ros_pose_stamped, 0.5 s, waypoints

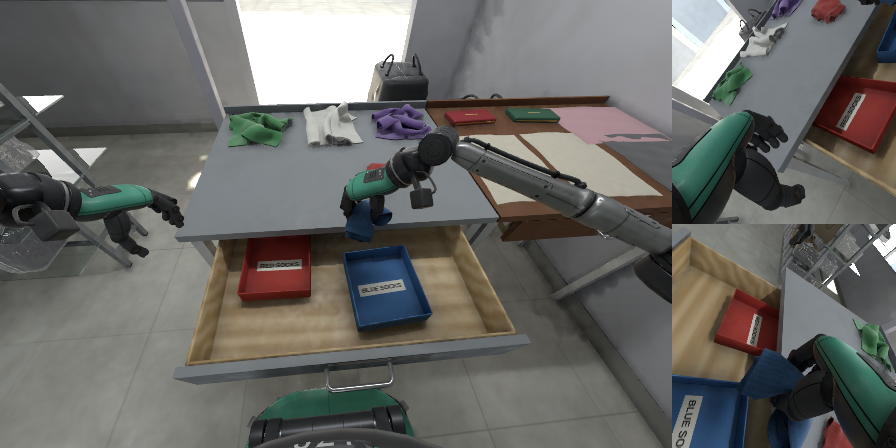R 480 -94 863, 0 0 -100, 31 95 0, 11, tips 15 32 124, 21 59 126, 4 58 126, -13 53 122, -28 54 109. L 440 295 903, 0 0 -100, -87 50 0, 60, tips 15 -10 125, 21 -84 125, 4 -84 125, -12 -85 121, -28 -87 109. Base. Head -5 42. Camera 148 -7 1265, 63 -6 -77, -9 -100 1
right_pose: {position: {x: 0.4804, y: -0.0942, z: 0.8631}, orientation: {x: -0.156, y: -0.988, z: -0.002, w: 0.001}}
right_gripper: {position: 0.0111}
right_thumb: {thumb_x: 0.0153, thumb_y: 0.0322, thumb_z: 0.1245}
right_index: {index_x: 0.0212, index_y: 0.0591, index_z: 0.1259}
right_middle: {middle_x: 0.0042, middle_y: 0.0575, middle_z: 0.1257}
right_ring: {ring_x: -0.0129, ring_y: 0.0528, ring_z: 0.1217}
right_little: {little_x: -0.0277, little_y: 0.0540, little_z: 0.1095}
left_pose: {position: {x: 0.4399, y: 0.2946, z: 0.9028}, orientation: {x: 0.501, y: -0.865, z: 0.000, w: 0.002}}
left_gripper: {position: 0.0597}
left_thumb: {thumb_x: 0.0152, thumb_y: -0.0095, thumb_z: 0.1246}
left_index: {index_x: 0.0208, index_y: -0.0842, index_z: 0.1253}
left_middle: {middle_x: 0.0038, middle_y: -0.0843, middle_z: 0.1254}
left_ring: {ring_x: -0.0125, ring_y: -0.0845, ring_z: 0.1212}
left_little: {little_x: -0.0277, little_y: -0.0871, little_z: 0.1093}
base: {forward: 0.0000, left: 0.0000, turn_left: 0.000}
head: {pan: -0.087, tilt: 0.734}

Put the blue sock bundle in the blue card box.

right_pose: {position: {x: 0.4275, y: -0.1320, z: 0.8486}, orientation: {x: -0.091, y: -0.996, z: -0.002, w: 0.007}}
right_gripper: {position: 0.0074}
right_thumb: {thumb_x: 0.0153, thumb_y: 0.0352, thumb_z: 0.1245}
right_index: {index_x: 0.0212, index_y: 0.0577, index_z: 0.1255}
right_middle: {middle_x: 0.0035, middle_y: 0.0572, middle_z: 0.1254}
right_ring: {ring_x: -0.0128, ring_y: 0.0526, ring_z: 0.1217}
right_little: {little_x: -0.0278, little_y: 0.0539, little_z: 0.1095}
left_gripper: {position: 0.0598}
left_thumb: {thumb_x: 0.0152, thumb_y: -0.0094, thumb_z: 0.1245}
left_index: {index_x: 0.0208, index_y: -0.0844, index_z: 0.1253}
left_middle: {middle_x: 0.0038, middle_y: -0.0844, middle_z: 0.1255}
left_ring: {ring_x: -0.0124, ring_y: -0.0842, ring_z: 0.1212}
left_little: {little_x: -0.0276, little_y: -0.0871, little_z: 0.1093}
base: {forward: 0.0001, left: 0.0000, turn_left: 0.000}
head: {pan: -0.088, tilt: 0.736}
